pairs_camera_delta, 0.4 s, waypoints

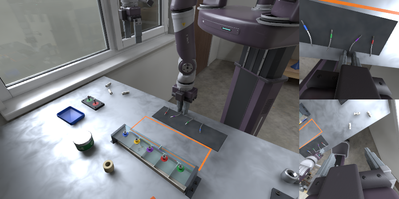R -75 -280 725, 4 81 58, -52 -48 71, 94. L 150 48 731, 5 81 58, -76 -35 55, 19. Camera 484, -4 -81 -58

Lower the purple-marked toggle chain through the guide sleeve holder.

R: position x=+0 y=+1 z=-1 rotation rx=+0.1 ry=+0.0 rz=+0.0 | L: position x=-1 y=+2 z=-1 rotation rx=+0.0 ry=-0.3 rz=+0.3 grip=-7
